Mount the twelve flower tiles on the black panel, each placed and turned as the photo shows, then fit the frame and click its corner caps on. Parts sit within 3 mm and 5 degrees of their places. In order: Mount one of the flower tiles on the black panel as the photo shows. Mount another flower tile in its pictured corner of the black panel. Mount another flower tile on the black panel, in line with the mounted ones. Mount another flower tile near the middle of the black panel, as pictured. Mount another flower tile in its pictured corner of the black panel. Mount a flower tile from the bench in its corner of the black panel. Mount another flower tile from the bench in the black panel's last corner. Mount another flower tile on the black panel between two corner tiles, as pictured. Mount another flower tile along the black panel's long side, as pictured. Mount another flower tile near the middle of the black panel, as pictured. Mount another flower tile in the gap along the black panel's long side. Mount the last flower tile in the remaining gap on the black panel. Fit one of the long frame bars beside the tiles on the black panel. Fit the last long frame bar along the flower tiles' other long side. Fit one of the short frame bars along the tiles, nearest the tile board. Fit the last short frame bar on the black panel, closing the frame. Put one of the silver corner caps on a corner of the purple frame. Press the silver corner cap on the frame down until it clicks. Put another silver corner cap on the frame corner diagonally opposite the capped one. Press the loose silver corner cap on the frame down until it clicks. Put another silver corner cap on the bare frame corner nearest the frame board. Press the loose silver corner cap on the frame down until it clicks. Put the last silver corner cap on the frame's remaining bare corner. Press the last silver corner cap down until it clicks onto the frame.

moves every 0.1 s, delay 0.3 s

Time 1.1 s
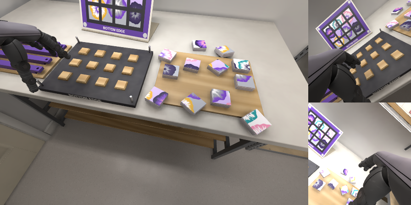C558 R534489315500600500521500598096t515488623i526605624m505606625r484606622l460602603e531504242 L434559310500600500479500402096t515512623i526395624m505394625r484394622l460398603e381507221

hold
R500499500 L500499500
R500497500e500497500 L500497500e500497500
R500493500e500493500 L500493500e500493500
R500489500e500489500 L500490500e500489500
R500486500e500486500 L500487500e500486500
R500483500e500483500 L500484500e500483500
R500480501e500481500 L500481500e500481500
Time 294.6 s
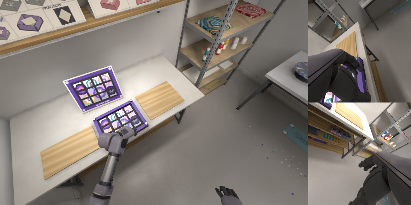C558 R576692228516599497503503600096t515488623i526605624m505606625r484606622l460602603e552627129 L454706308494600504434499425052t515487625i524420626m505420625r489460566l473462559e435654209

L465487452500490502500
L464487450500490503500
L465487452501491503500
L467487453501491503500
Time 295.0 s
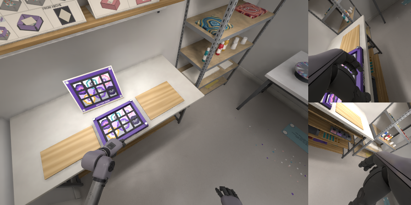C558 R576692229516599497503503600096t515488623i526605624m505606625r484606622l460602603e552627129 L439699287490599504446498416052t515487625i524420626m505420625r489460566l473462559e423648186

L470488457500491503500
L477492468500493502500
L485495479500496501500
L493497490
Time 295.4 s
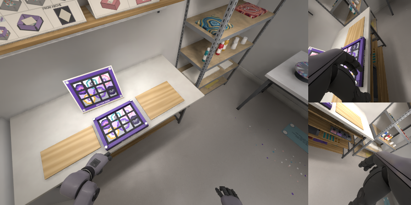C558 R576692228516599497503503600096t515488623i526605624m505606625r484606622l460602603e552627129 L425694268485599504458497409052t515487625i524420626m505420625r489460566l473462559e408634166

hold
hold
hold
hold
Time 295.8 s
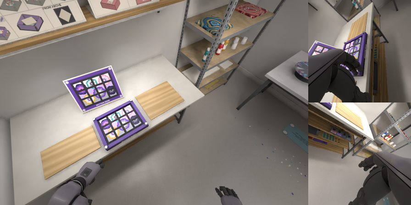C558 R576692229516599497503503600096t515488623i526605624m505606625r484606622l460602603e552627129 L421692262485599503461497408052t515487625i524420626m505420625r489460566l473462559e402627161

hold
L499501499
L499501499500499500500
hold
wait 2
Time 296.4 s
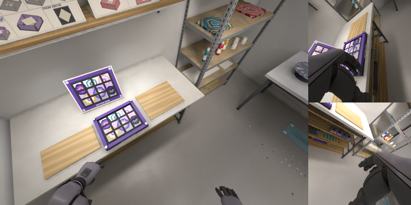C558 R576692229516599497503503600096t515488623i526605624m505606625r484606622l460602603e551627129 L420693262484599503462497408052t515487625i524420626m505420625r489460566l473462559e402627161

hold
hold
hold
hold
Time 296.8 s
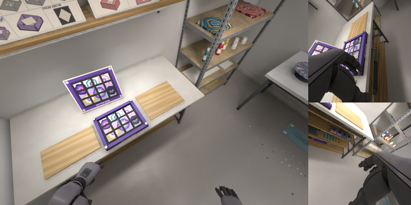C558 R576692229516599497503503600096t515488623i526605624m505606625r484606622l460602603e552627129 L421693262485599503462497408052t515487625i524420626m505420625r489460566l473462559e402627161

hold
hold
hold
hold
